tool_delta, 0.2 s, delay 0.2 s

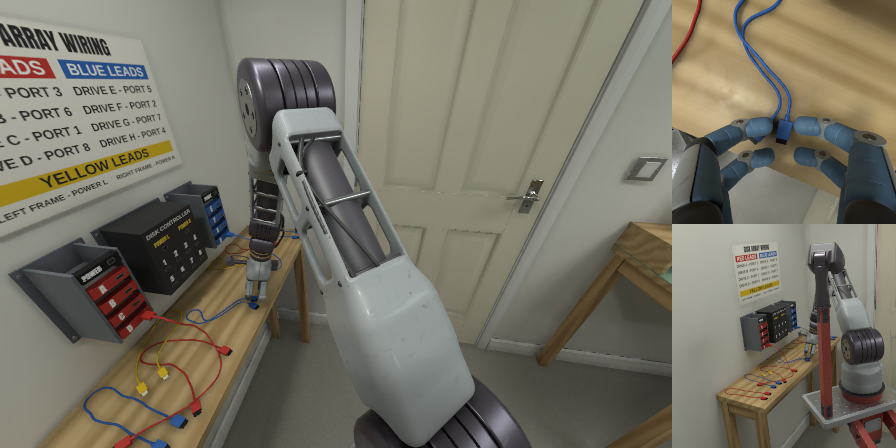R -257 571 529, -28 96 -8, -26 0 97, 20, tips 19 -18 131, 18 18 130, -18 18 130, -18 -18 130. Base. Camera 1414, 0 51 86, 100 0 0

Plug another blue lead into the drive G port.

R517499519500506502501t500499500i500500500m500500500r500500499 B500500500
